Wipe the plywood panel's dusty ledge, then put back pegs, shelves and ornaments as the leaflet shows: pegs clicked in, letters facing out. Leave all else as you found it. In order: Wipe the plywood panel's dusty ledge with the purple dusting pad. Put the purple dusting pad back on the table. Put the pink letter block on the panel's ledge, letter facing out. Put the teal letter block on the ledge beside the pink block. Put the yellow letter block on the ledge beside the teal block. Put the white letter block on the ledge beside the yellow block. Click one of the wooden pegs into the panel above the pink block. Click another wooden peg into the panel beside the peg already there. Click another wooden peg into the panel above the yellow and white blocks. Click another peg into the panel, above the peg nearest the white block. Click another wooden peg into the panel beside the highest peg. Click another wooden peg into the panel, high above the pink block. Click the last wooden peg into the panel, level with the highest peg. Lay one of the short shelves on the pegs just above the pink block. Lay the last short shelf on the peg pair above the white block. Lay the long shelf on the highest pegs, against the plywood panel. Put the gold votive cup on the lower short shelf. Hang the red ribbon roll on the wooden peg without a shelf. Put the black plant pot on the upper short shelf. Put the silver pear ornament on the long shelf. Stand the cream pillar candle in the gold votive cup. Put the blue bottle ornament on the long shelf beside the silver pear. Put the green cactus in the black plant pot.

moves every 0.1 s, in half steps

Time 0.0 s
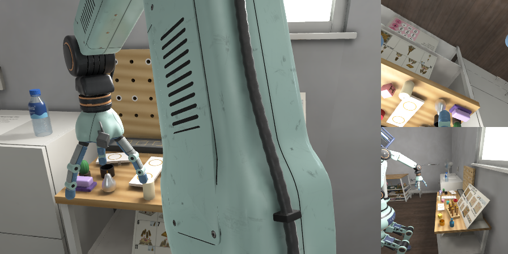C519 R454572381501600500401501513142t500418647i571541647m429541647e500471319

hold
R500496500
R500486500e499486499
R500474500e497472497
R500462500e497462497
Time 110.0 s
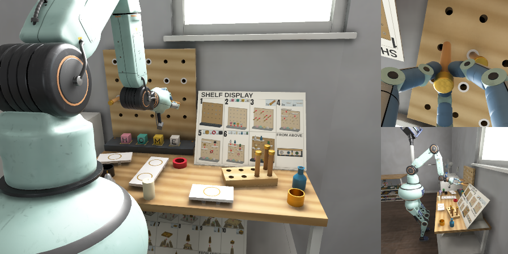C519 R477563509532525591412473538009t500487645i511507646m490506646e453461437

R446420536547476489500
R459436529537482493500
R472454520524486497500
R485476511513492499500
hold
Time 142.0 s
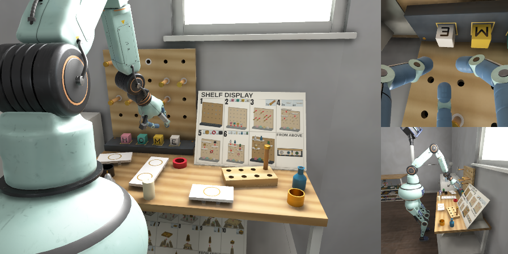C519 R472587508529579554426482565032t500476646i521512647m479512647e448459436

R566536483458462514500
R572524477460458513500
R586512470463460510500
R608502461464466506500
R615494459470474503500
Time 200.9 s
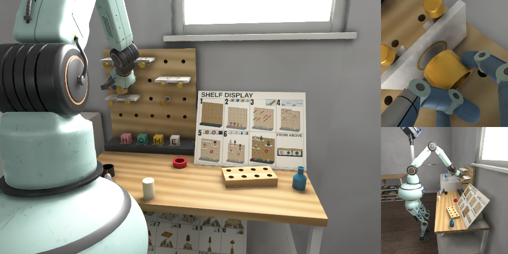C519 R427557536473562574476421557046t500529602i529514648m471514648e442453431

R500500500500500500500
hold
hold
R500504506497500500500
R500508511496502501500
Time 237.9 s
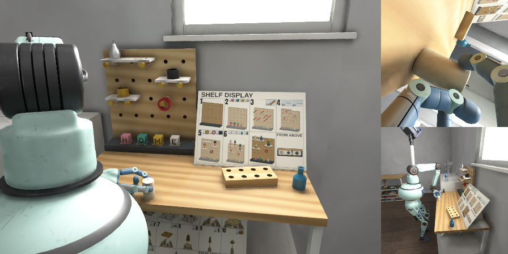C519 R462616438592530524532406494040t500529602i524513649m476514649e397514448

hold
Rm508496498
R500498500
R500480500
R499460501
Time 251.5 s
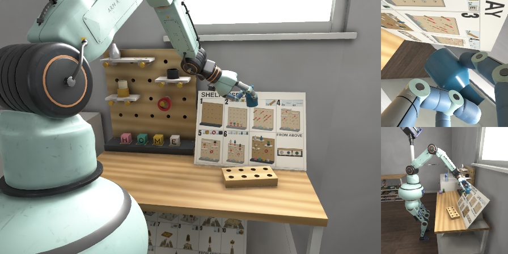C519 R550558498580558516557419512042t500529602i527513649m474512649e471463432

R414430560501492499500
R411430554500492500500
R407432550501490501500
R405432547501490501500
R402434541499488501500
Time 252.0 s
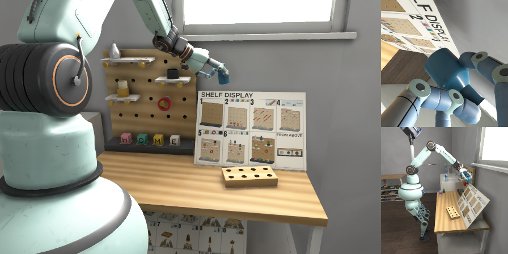C519 R525539512578558524556418516042t500529602i526513649m474512649e457454430

R396436541499486501500
R397442535497486503500
R394448532496484504500
R390452531496480504500
R386454529496476504500
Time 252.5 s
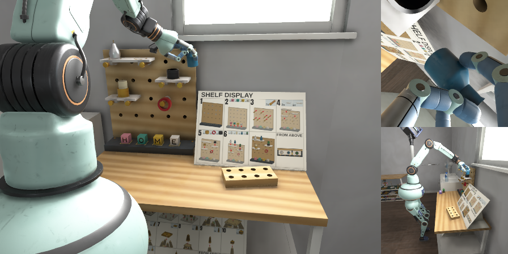C519 R495525522572561534554421528042t500529602i527513649m474512649e445447424

R386460526494476505500
R384464525494474505500
R382470525495470507500
R383476524498470507500
R384478525498468507500
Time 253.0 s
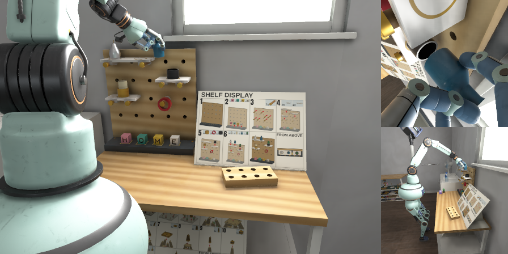C519 R463516529557566549548425544042t500529602i527513649m474512649e435442419

R394484524500468506500
R419490518500476506500
R444494513500484503500
R474496507501490501500
R491500502
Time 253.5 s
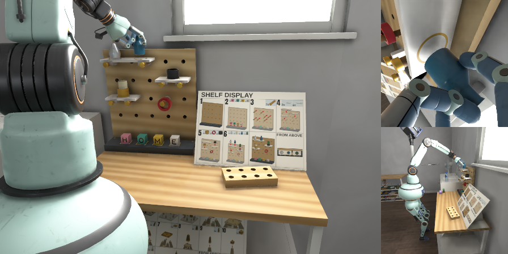C519 R446514533547567558542426552042t500529602i527513649m474512649e431441417

hold
hold
R501506504497500500500
R502514509496500501500
R502520511
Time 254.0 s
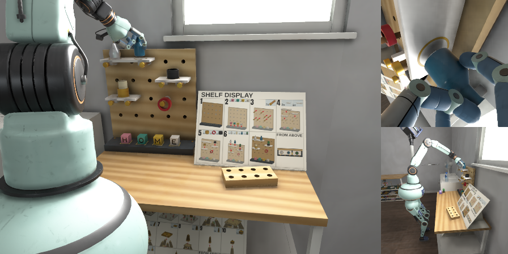C519 R446516534546568557543427553042t500529602i527513649m474512649e431442418

R501522507
R500514503
hold
hold
hold
Ri506504500m493504500
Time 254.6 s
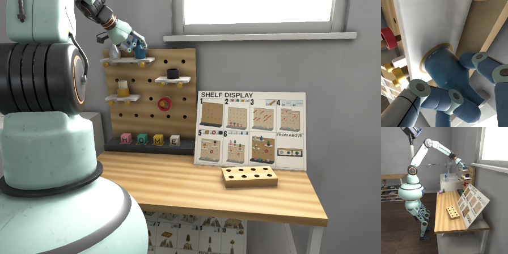C519 R447519535546568557543427553043t500529602i527514649m474512649e431443420

Ri508504500
Rm493504500
Ri505503499m494504499
Ri501502498m498503498
Ri499501498m501502498
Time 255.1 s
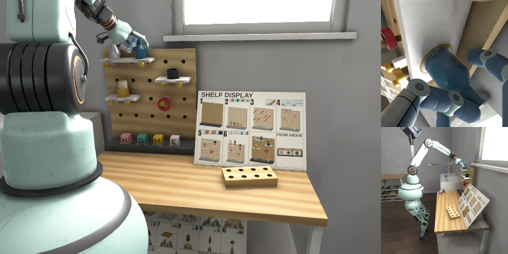C519 R447519535546568557543427553055t500529602i534518648m466518647e431443420

hold
Ri499500499
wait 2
R493484490
R484468480
R477458472
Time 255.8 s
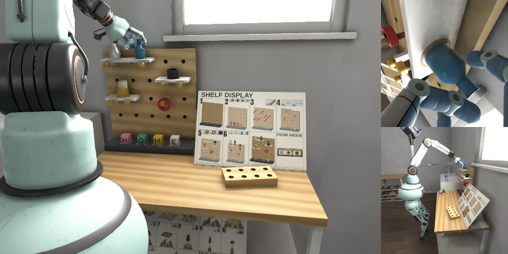C519 R444515532546568557543427553053t500529602i532518647m467518647e431441417

R476462468500502500500
R471486454494506500500
R466522439492510500500
R466564436493512498500
R470596441495512494500
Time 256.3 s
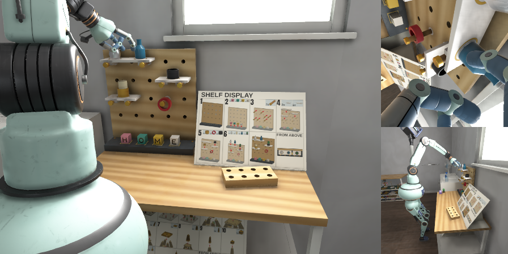C519 R436520518551570551546429553053t500529602i532518647m467518647e428438411

R468612451498504491500
R461618457499494490500
R456616461502486493500
R453614461502482496500
R451610456500478500500
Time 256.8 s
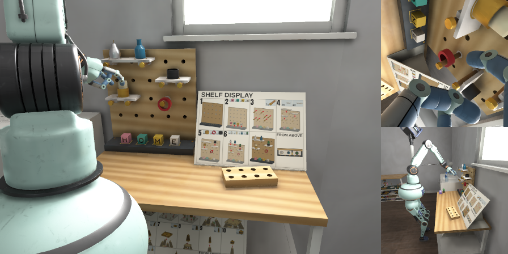C519 R425552506550566556535425556053t500529602i532518647m467518647e419444419

R450608451497476503500
R450604443493476507500
R452600436491478508500
R452596427488478511500
R455590422487478512500
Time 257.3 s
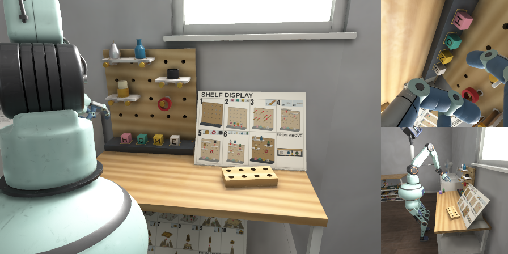C519 R411579489533573560527432568053t500529602i532518647m467518647e410452424

R458586416484480515500
R461580413481482515500
R466574407480484513500
R472564411478486512500
R482548427481490509500
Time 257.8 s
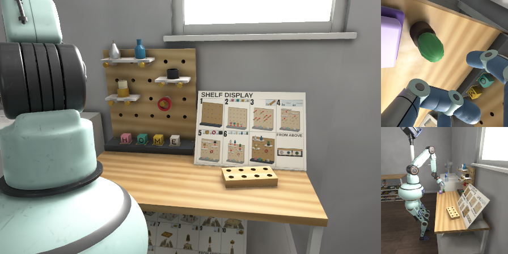C519 R401599465516585549522448582053t500529602i532518647m467518647e402459427

R489530450487494507500
R495514474
hold
hold
hold
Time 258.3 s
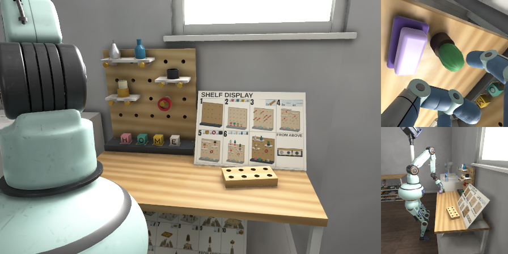C519 R400602460513588546522452585053t500529602i532518647m467518647e400461427

hold
R502514509
R504528516499500499500
R505536520
R506538519
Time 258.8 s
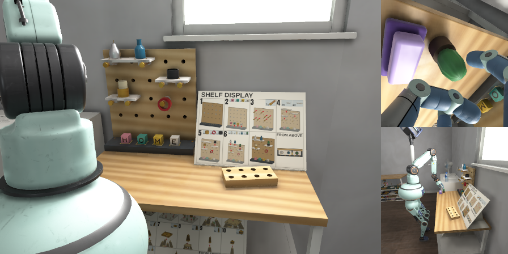C519 R401608463514588546522452585053t500529602i532518647m467518647e400465431

R506536519
R504528516
R502516509
hold
hold
hold
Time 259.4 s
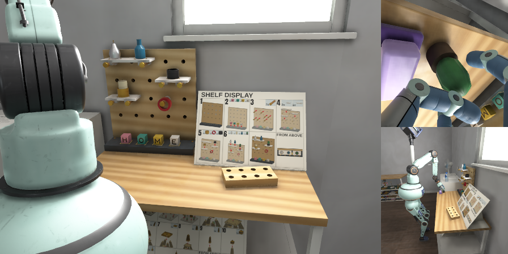C519 R402613466514588546522452585053t500529602i532518647m467518647e400471435

Ri493496500m507496500
Ri495498502m505498502
Ri495498502m505498502
Ri495497501m505497501
Ri493496500m506496500
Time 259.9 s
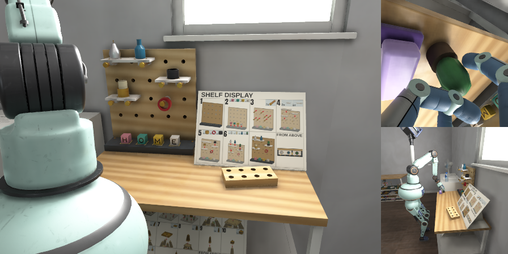C519 R402613466514588546522452585045t500529602i527516649m473516648e400471435

Ri493496500m507496500
Ri493496499m507496499
Ri492495498m508496499
Ri491495498m509496498
hold
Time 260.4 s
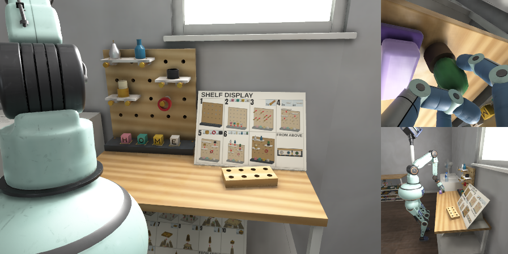C519 R402613466514588546522452585037t500529602i522511649m477512649e400471435

Ri492498498
Rm508498498
R500500500
R500484500
R499464501
R494448508499496501500
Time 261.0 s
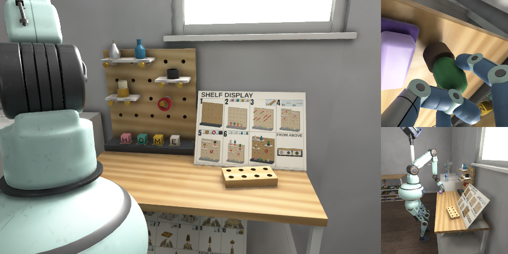C519 R401608466513588546521452585037t500529602i522511649m477511649e401468433

R488440522498492507500
R479434554500482511500
R473434582501472516500
R480428597501466516500
R499424596502466511500
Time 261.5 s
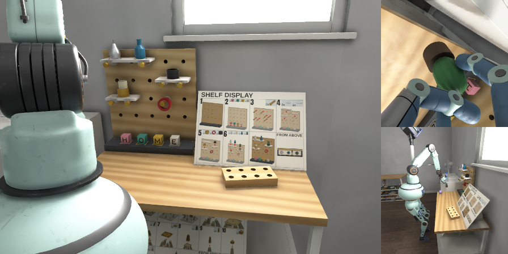C519 R396590485493588547507454588037t500529602i522510649m477511649e414454428

R520422587501472507500
R535424574500480503500
R553422566497488500500
R568422559496496498500
R580422551494504497500
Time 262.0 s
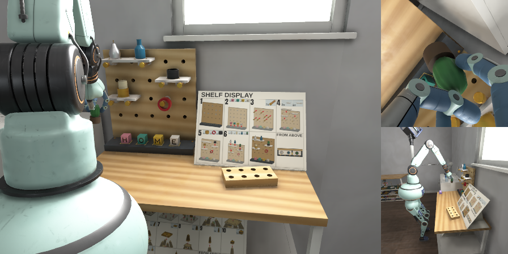C519 R409568503486589543496456590037t500529602i522510649m477511649e428446423

R589424540493510495500
R596428531493514493500
R602428523493520493500
R603432511492522491500
R603432506491524490500
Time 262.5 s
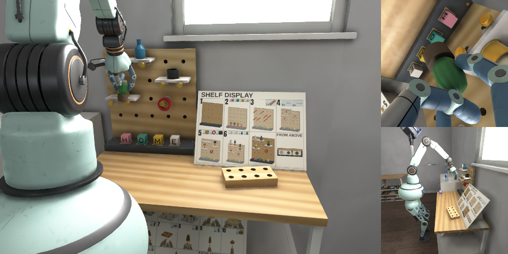C519 R437549509498592538508462592037t500529602i522510649m477511649e438440416

R605434501491526490500
R606434500493526490500
R602436504498528489500
R603434511502530490500
R597436525509530492500
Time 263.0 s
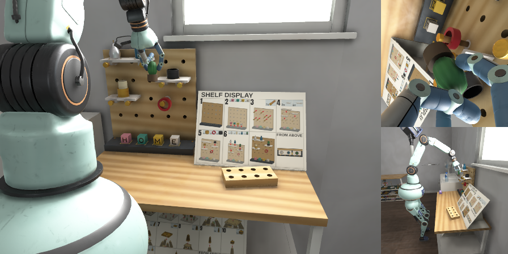C519 R466531510515593534529463588037t500529602i522510649m477511649e444437411

R585442539516528494500
R566454542520522495500
R544468536517514498500
R522482524511508498500
hold
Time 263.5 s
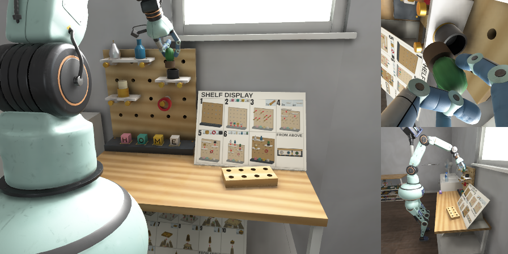C519 R479521519524587543540451578037t500529602i522510649m477511649e447438412

hold
hold
R501498507
R502498517499500501500
R503500524497500503500
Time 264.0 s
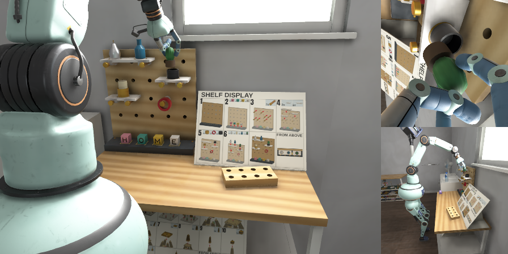C519 R479521521523588542540452578037t500529602i522510649m477511649e448439413

R505502526
R506502527
R504504528
R505514526
R503524521
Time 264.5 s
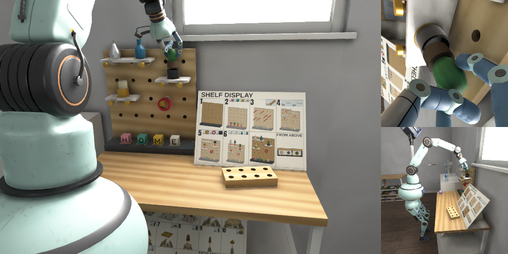C519 R480523529523588542541452578037t500529602i522510649m477511649e449444420

R502530511
R501536504
R500536500
R500534500
R500520500
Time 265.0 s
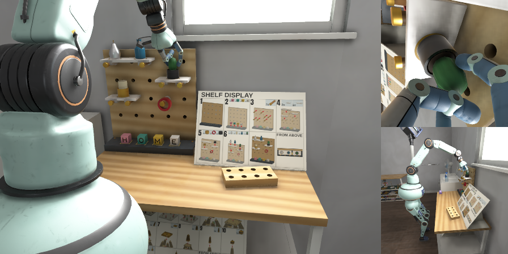C519 R481532530523588542540452578037t500529602i522510649m477511649e450447423

hold
hold
hold
Ri507504500m493504500
Ri506503500
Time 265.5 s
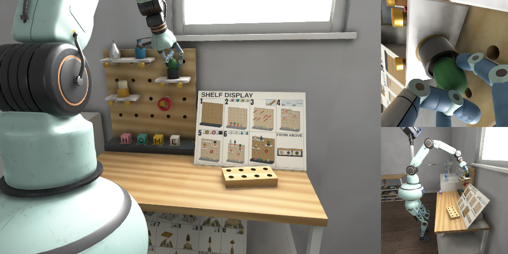C519 R481532530523588542540452578040t500529602i525512649m475512649e450447423

Ri505503499
Ri505504499m494504499
Ri504504498m496504498
Ri505504499
Ri503503499
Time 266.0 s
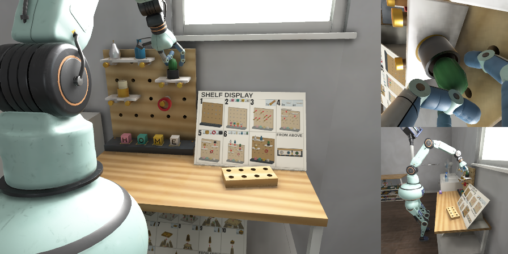C519 R481532530523588542540452578052t500529602i532517647m468518647e450447423

Rm499501499
hold
hold
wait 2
R497486494
R493472487
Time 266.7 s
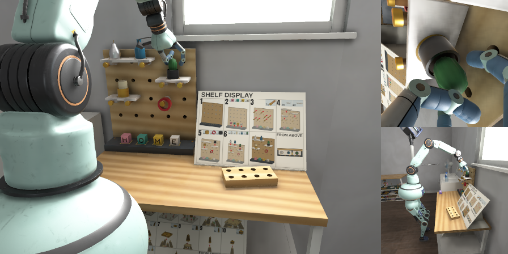C519 R481531529523588542540452578053t500529602i533518647m468518647e450446423

R489464483
R488462481499500501500
R490458480
R490454477
R490436466
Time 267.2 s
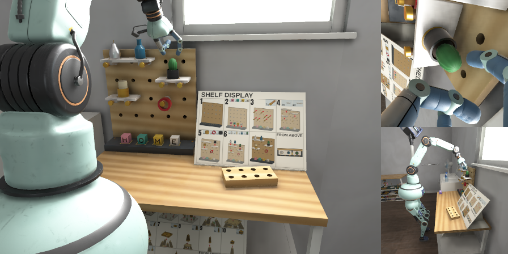C519 R478520524522588542541453578053t500529602i533518647m468518647e448440416

R492418456
R492412450
R492420450
R493436460
R497458473
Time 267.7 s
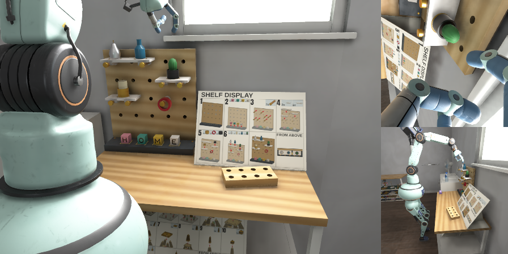C519 R475499511522588542541452578053t500529602i533518647m468518647e445432401

R499480487
hold
hold
hold
Rt500496510i508505500m491505500
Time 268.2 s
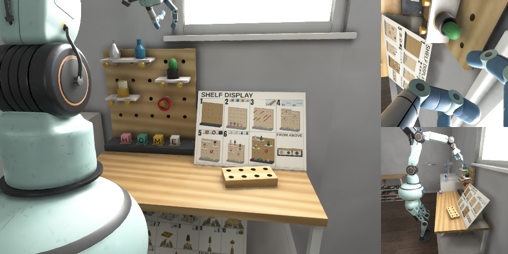C519 R475497510522588542541453578053t500529602i533518647m467518647e445431399

Rt500491518i511507501m489507501
Rt500490518i511507501m489507501
Rt500488517i512507500m489507500
Rt500487515i511506500m490506500
Rt500485515i509505500m492505500
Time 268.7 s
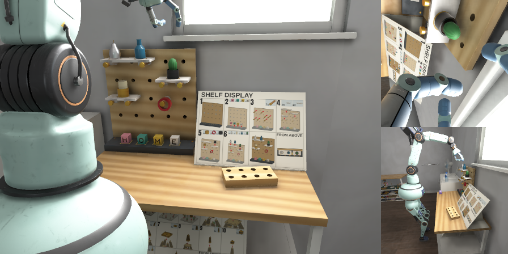C519 R475497510522588542541453578068t500512630i550529648m451529648e445431399

Rt500484514i506504500m494503500
Rt500483513i505503500m495503500
Rt500481511i505503500m496502500
Rt500480509m496502500
Rt500479508i504502500
